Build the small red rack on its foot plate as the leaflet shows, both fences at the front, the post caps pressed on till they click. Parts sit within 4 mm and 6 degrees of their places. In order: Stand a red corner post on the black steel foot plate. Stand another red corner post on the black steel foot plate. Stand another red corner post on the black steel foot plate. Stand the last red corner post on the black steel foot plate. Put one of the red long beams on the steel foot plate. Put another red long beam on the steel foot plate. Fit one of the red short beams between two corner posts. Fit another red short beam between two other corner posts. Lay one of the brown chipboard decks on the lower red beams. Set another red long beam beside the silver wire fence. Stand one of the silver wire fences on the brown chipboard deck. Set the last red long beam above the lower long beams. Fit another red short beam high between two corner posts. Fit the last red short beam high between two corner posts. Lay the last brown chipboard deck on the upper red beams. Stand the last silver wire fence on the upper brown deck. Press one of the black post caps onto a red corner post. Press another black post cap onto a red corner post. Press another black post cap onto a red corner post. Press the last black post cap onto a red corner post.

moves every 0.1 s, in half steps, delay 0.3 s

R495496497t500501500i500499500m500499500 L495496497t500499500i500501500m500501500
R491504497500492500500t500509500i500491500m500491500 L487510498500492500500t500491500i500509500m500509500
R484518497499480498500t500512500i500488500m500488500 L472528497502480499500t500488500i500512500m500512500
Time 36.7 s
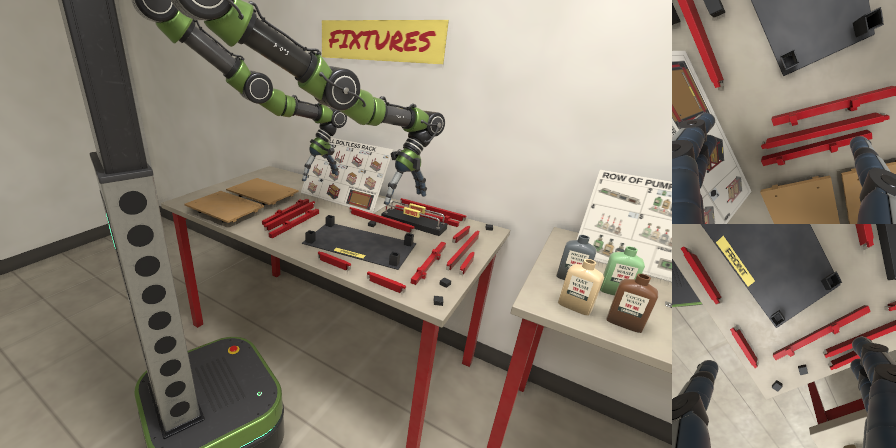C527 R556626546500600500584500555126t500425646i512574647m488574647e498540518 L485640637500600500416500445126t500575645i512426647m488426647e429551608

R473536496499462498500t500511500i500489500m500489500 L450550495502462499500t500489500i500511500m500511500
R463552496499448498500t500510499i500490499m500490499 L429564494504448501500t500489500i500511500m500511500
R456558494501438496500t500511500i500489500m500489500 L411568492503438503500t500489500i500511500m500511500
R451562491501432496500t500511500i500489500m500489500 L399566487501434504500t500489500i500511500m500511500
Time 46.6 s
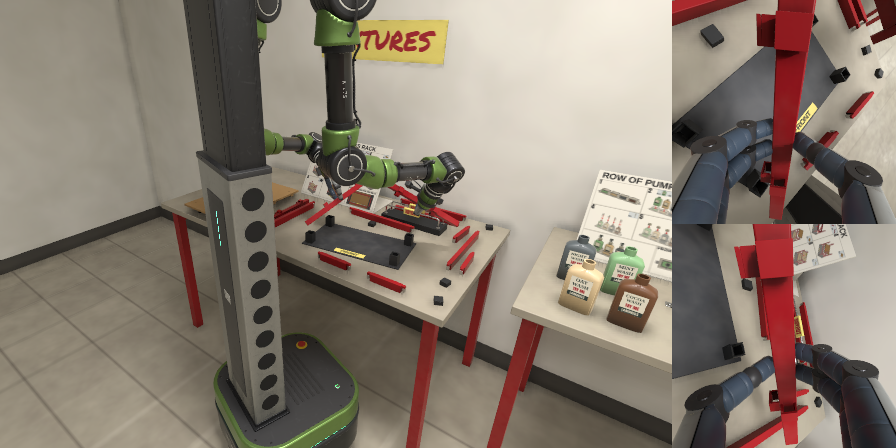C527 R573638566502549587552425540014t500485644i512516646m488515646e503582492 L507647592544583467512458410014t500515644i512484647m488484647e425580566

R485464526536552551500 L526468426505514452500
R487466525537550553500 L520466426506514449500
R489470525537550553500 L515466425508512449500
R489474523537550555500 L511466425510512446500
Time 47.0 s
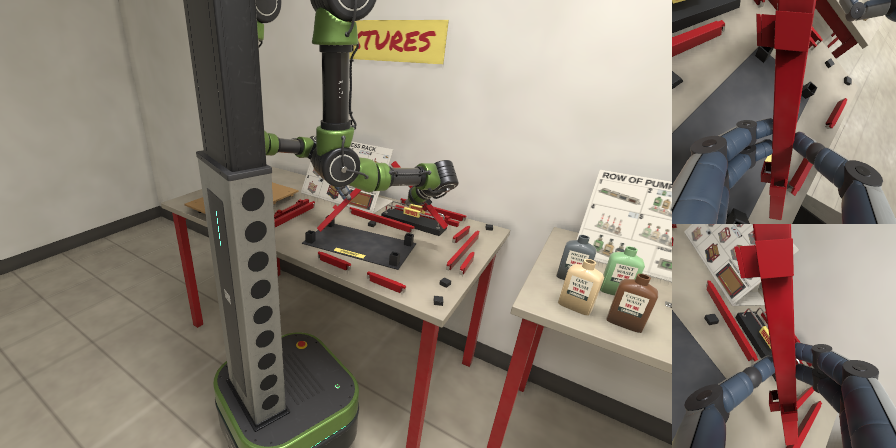C527 R572632571517534593579440507014t500485644i512516646m488515646e498582490 L513641580560572464493460408014t500515644i512484647m488484647e418578565

R489478523535550556500t500523489i500478490m500478490 L508466422510510442500t500477489m500524488
R486488521535548554500 L505468418511510439500
R487510519531542549500 L503468419511510439500
R488536515526534542500 L503472425511510446500
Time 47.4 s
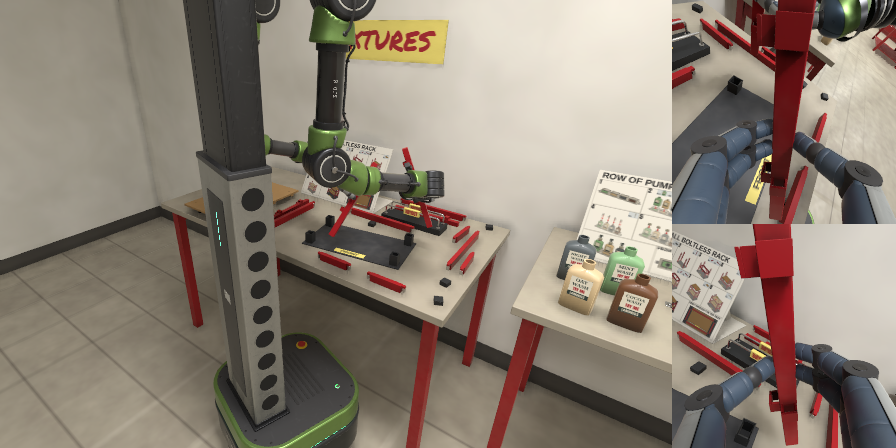C527 R571627575535523591591468473014t500485644i512516646m488515646e492582487 L516636568576553463476470408014t500515644i512484647m488484647e410576565

R492554507518522528500 L501480447508508460500
R496560501 L501490470505504477500
R500544500 L499496490
R500524500
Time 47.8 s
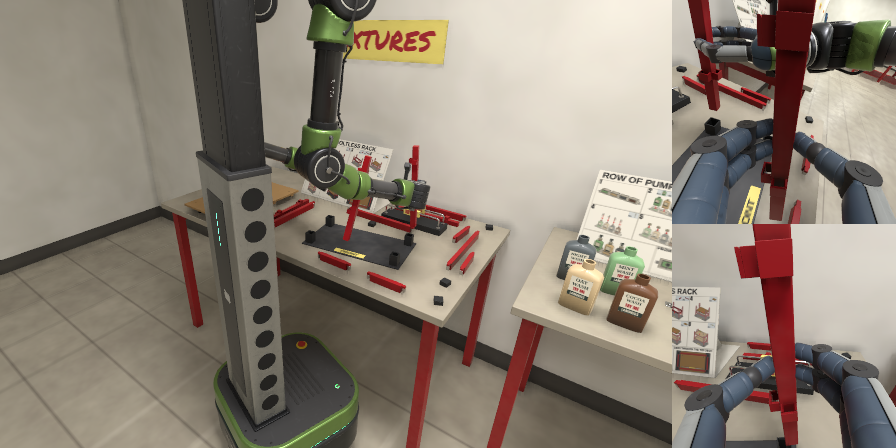C527 R569631578548520585587496452014t500485644i512516646m488515646e490581485 L517630556587531461464484408014t500515644i512485647m488485647e404574571

hold
hold
hold
hold
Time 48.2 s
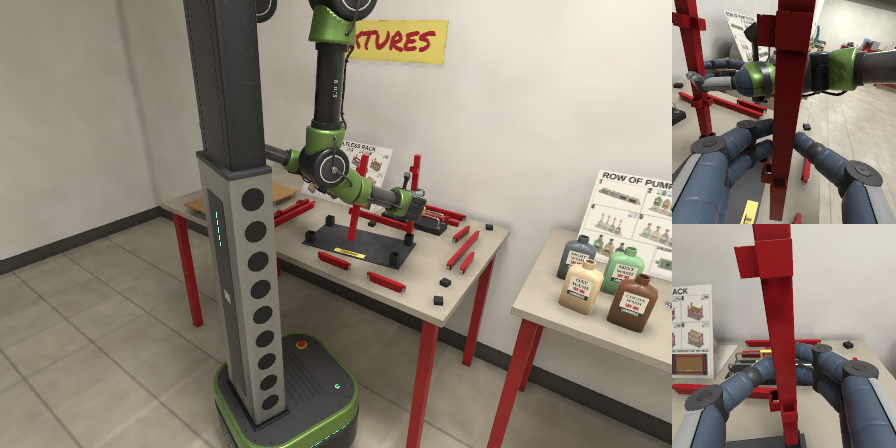C527 R570637578549520585587499450014t500485644i512516646m488515646e492581486 L517630555588528460463487408014t500515644i512485647m488485647e403574571

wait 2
R500498500 L502498499
hold
R500498500
hold
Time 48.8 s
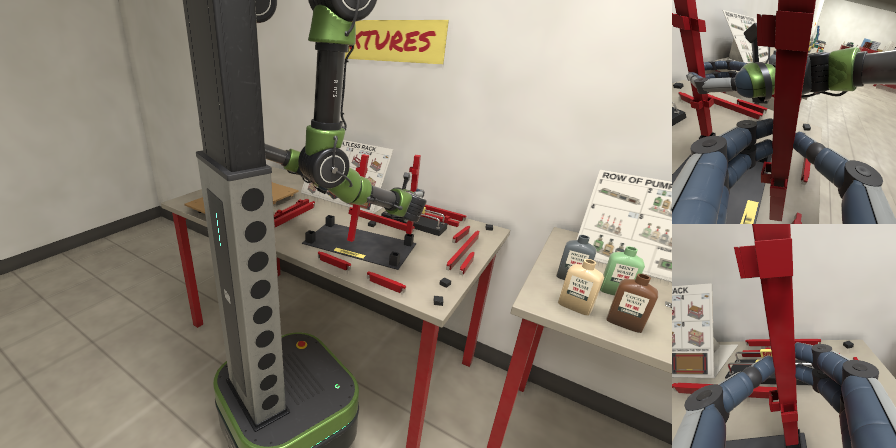C527 R569637578549520585587499450014t500485644i512516646m488515646e492581486 L517630555588528460463487408014t500515644i512485647m488485647e403574571

hold
R500500500500502500500
R499504498500506500500
R499508498
R497512499500506500500
R498512501 Lt500477490i500524488
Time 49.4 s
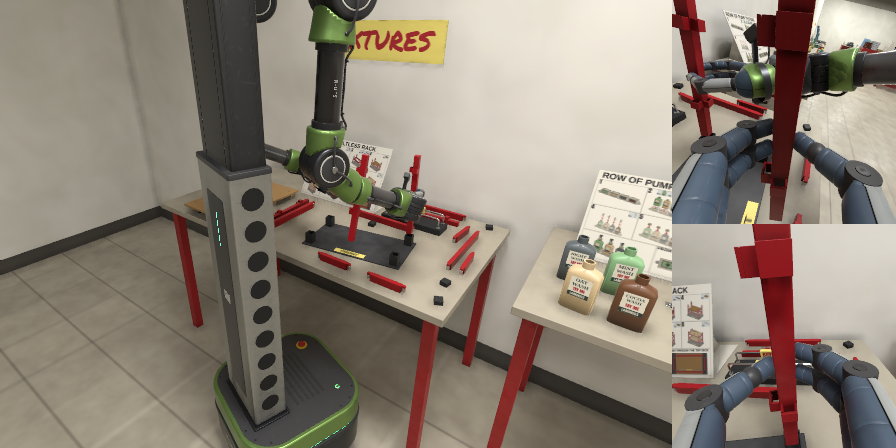C527 R570637578550520585586499450014t500485644i512516646m488515646e492581486 L518630555588528460463487408014t500515644i512485647m488485647e403574571

R498514501
R499514498
R499514498
R499514498
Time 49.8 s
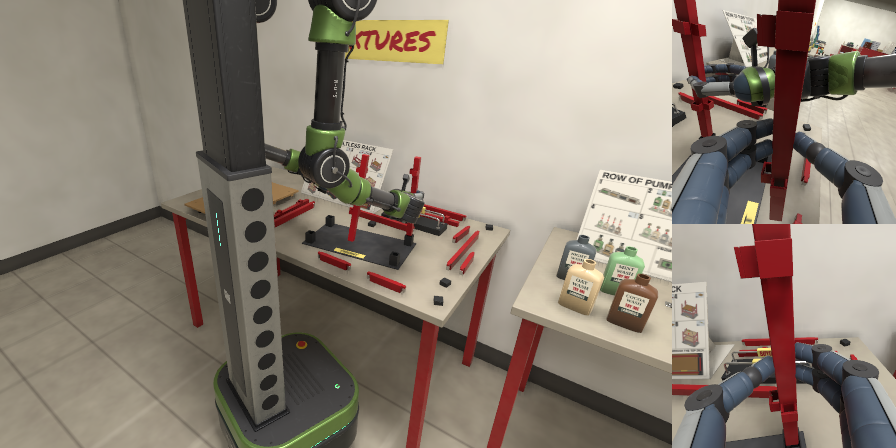C527 R570639578552520583585499447014t500485644i512516646m488515646e493581486 L518630555588528460463487408014t500516644i512485646m488485646e403574571

R500514500
R500512500
R500512500
R497514499
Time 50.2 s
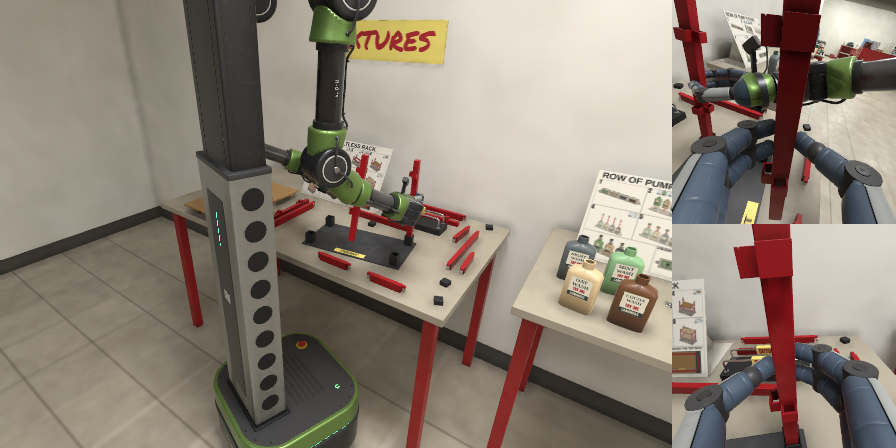C527 R570642578552520583585499447014t500485644i512516646m488515646e494582487 L518630555588528460463487408014t500516645i512486646m488485646e403574571

R497514499t500522490m500478489
R497514499
R499514498
R499514498
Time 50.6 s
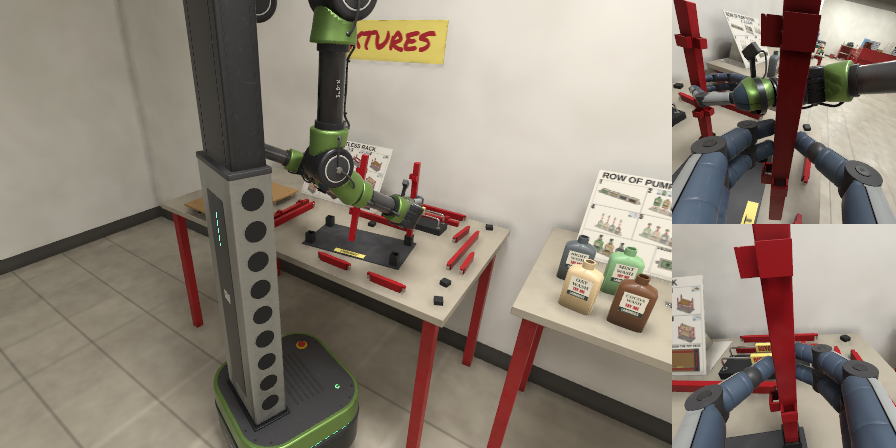C527 R570644578552520583585499447014t500485644i512516646m488515646e495582488 L518630555588528460463487408014t500516645i512486646m488486646e403574571

R499514498
R498514501
R498514501
R498514501
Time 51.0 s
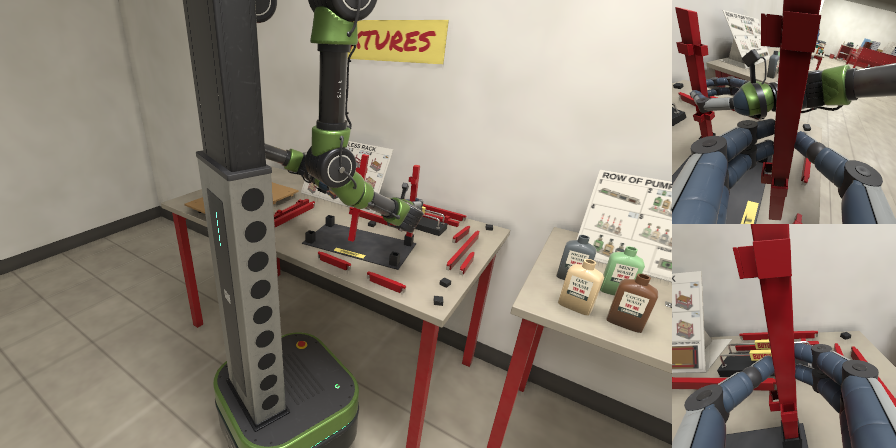C527 R570646578552520583585499447014t500484644i512515646m488515646e497582489 L518630555588528460463487408014t500516645i512486646m488486646e403574571

R499514498
R499510498
hold
hold
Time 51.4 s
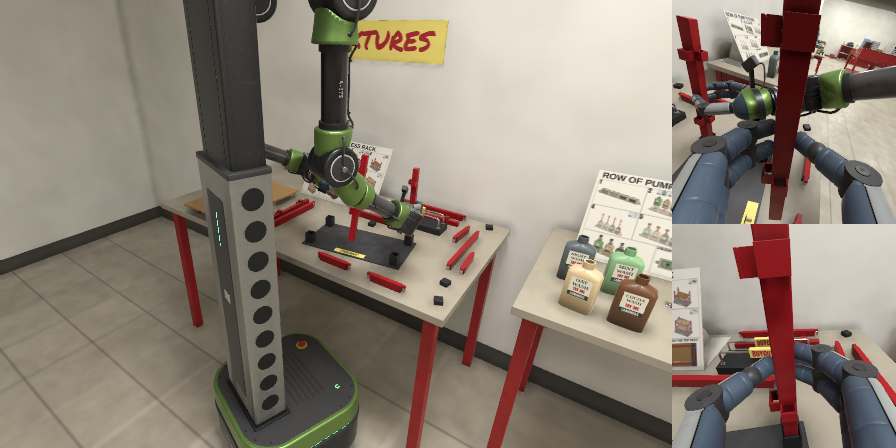C527 R570649578552520583585499447014t500484644i512515646m488515646e499582490 L518630555588528460463487408014t500516645i512486646m488486646e403574571

hold
hold
R500500500500500500500
hold
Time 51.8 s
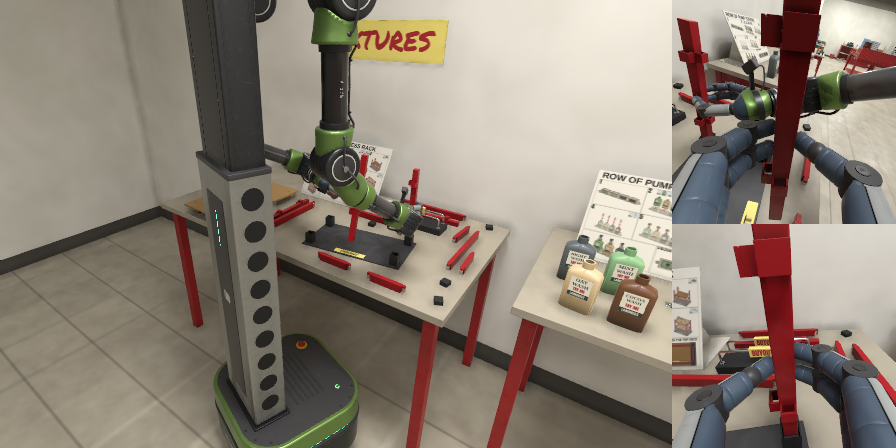C527 R570649578552519583585499447014t500484644i512515646m488515646e499582490 L518630555588528460463487408014t500516645i512486646m488486646e403574571

hold
hold
R499498498
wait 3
R498504501t500516493i500484493m500484493
R497508499t500505498i500495498m500495498
Rt500499500i500501500m500501500
Rt500498500i500502500m500502500
Rt500497500i500503500m500503500
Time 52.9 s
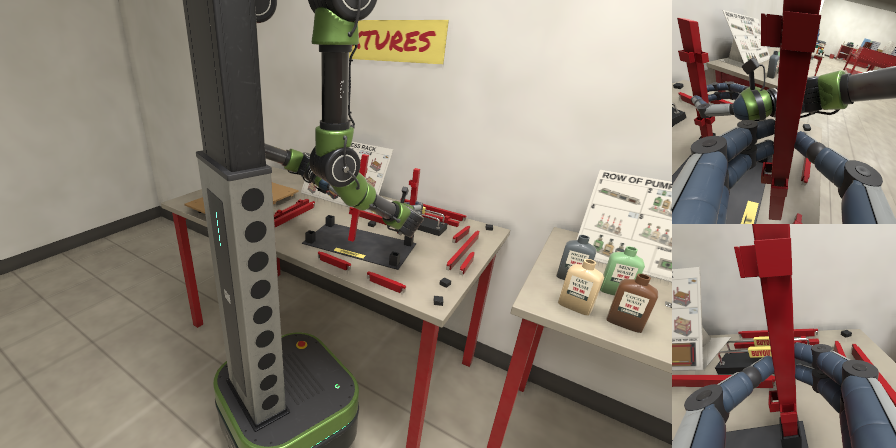C527 R570649578552519583585499447015t500484644i512515646m488515646e499582490 L518630555588528460463487408014t500516645i512486646m488486646e403574571

R497500499t500496500i500505500m500505500 Li500522489
R489496487t500488500i500512500m500512500
R480494473t500489501
R470490453
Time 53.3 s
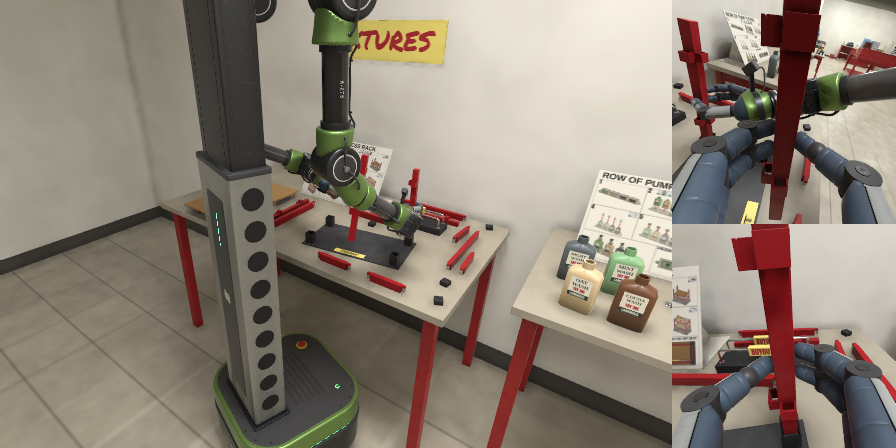C527 R570650578552519583585499447022t500480644i512519646m488519646e500582490 L518630555588528460463487408014t500516645i512486646m488486646e403574571

R470486440499500503500 L505498496
R502492430491504511500 L540496487503502495500
R546500428483506525500 L577492477507504489500
R589508443476510535500 L605490467510506486500
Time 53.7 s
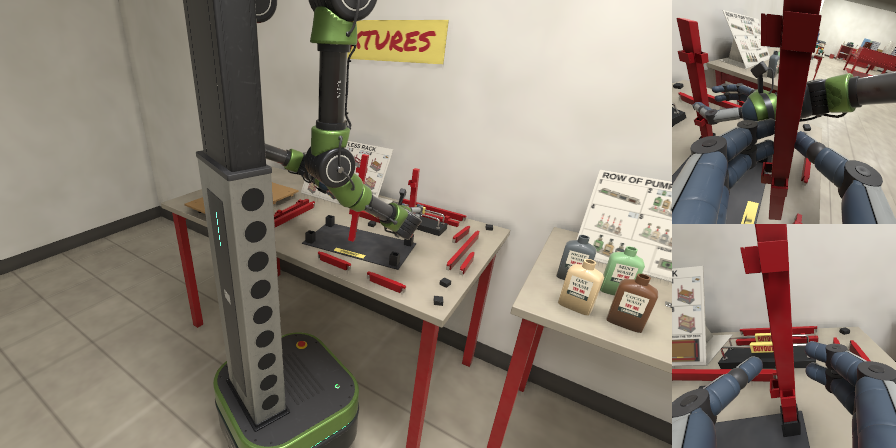C527 R566649572552520583585499447042t500470645i512529646m488529646e493582487 L518630555588528460463487408014t500516645i512486646m488486646e404575572

R617512465473510540500 L615490464510504486500
R632514492472510543500 L615490464511504488500
R632514509473508540500 L609494466509504489500
R611512518476508535500 L592514472507504489500
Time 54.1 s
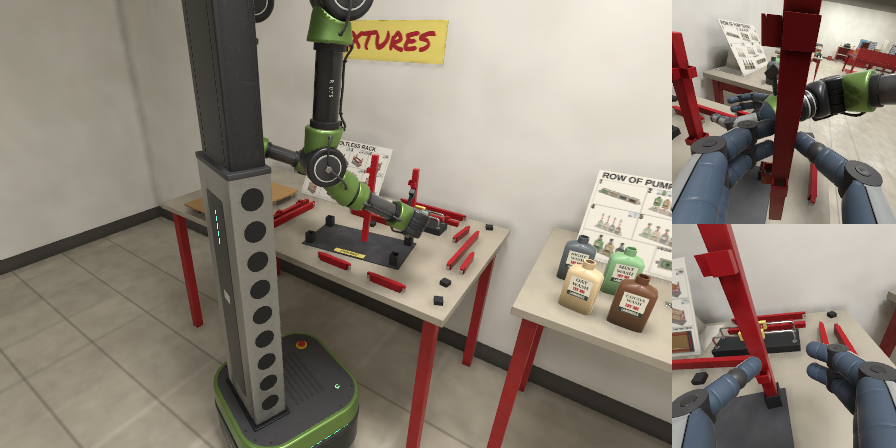C527 R576650562551537578582507444043t500469645i512530646m488529646e495582489 L532629551588524460460493409014t500516645i512486646m488486646e413578579

R583508517482506527500 L569536479506502492500
R551502513489504516500 L539548489
R523500505494502508500 L517546494
L504532499
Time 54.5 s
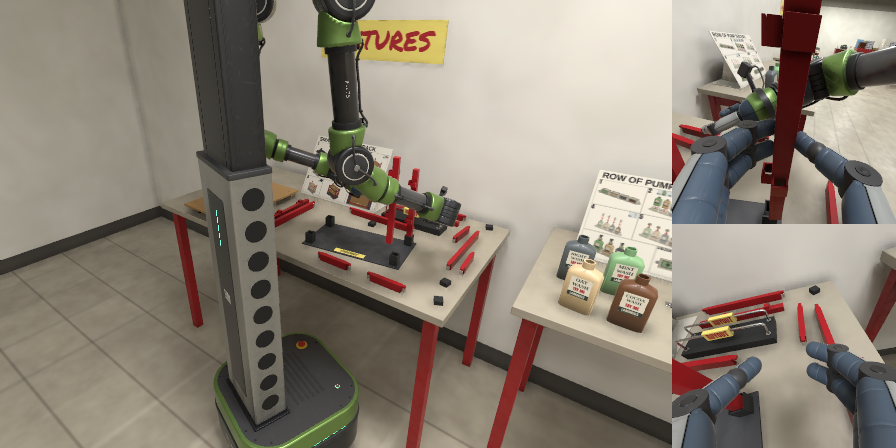C527 R595653564544556570578515439043t500469645i512530646m488529646e512582494 L548631546589520459458500409014t500516645i512486646m488486646e428581582

L497516499
hold
hold
hold
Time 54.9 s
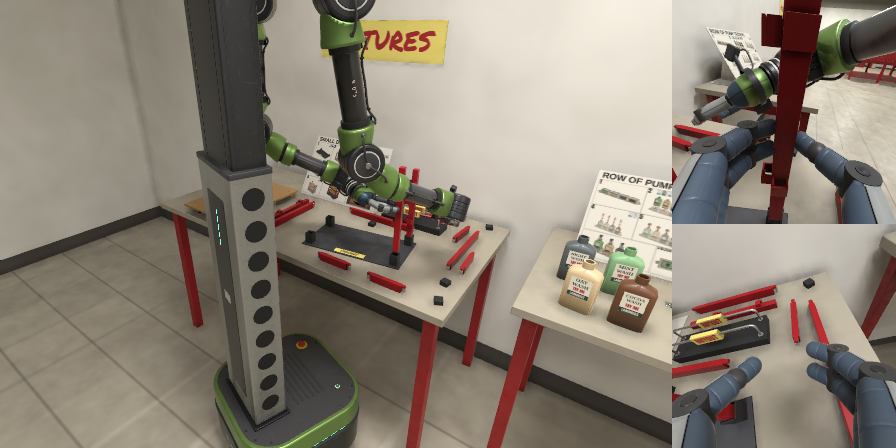C527 R598653565542560568577517438043t500469645i512530646m488529646e516581495 L551637545589520459458501409014t500516645i512486646m488486646e433582582

hold
R498498501
hold
L496498499
hold
R498498501
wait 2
L497502503499502498500
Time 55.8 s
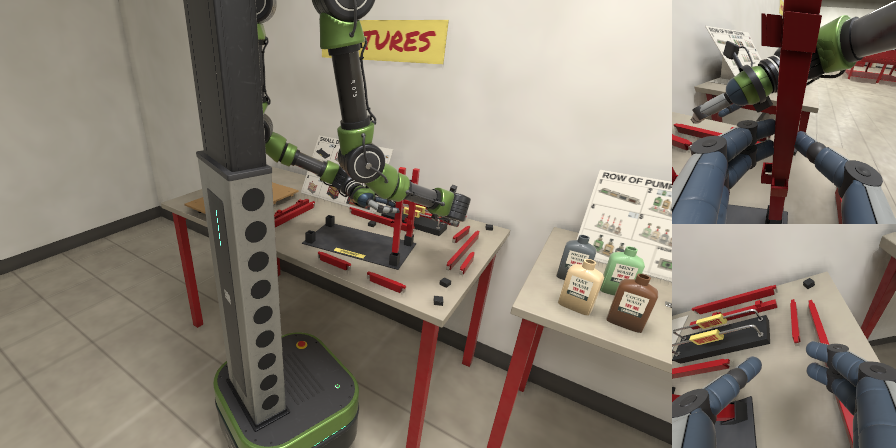C527 R599653565542560568577517438043t500469645i512530646m488529646e516581495 L550637545589520459458501409014t500516645i512486646m488486646e433582582

L497506505499506498500
L497508505497508499500
L499510504
L498512501
L498512501500502500500
L497514499
